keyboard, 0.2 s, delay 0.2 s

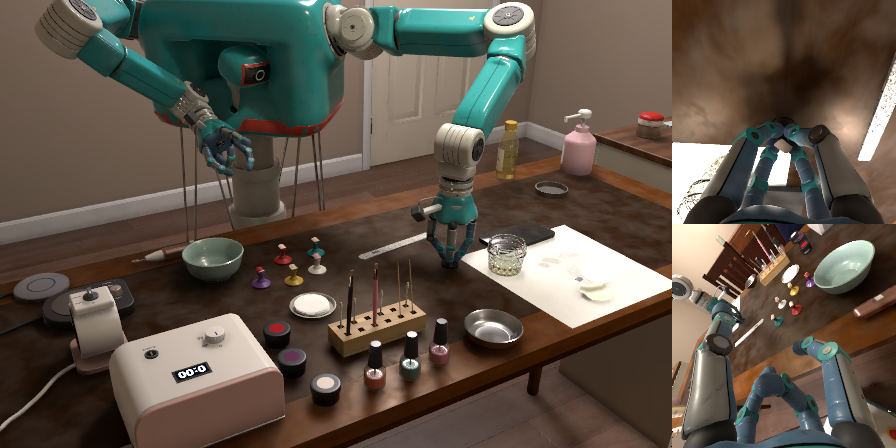R -202 487 1265, 57 47 -67, -31 88 35, 44, tips 0 -75 123, 22 0 124, 0 -17 79, -22 0 123. L 212 589 1085, 0 100 0, -99 0 17, 6, tips 0 9 123, 9 0 125, 0 -11 126, -10 0 124. Camera 612, 0 44 90, 100 0 0

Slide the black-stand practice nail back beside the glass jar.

L> z22 thumb 0 6 1 middle 0 -3 0 ring -5 0 0
